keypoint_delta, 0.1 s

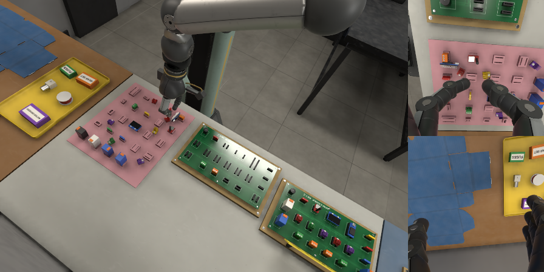R -621 395 742, 0 100 0, 82 0 -57, 126, tips 0 -75 145, 23 74 147, 0 74 147, -23 74 147. L -22 599 475, -3 100 -4, -52 -5 -86, 15, tips 0 17 145, 23 -103 129, 0 -16 147, -23 -102 129. Base. Camera 728, 11 84 54, 99 -13 0

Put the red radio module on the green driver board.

R500500500 L499510497515500499485499499t500501500i500500500m500499500r500500500 B500500500
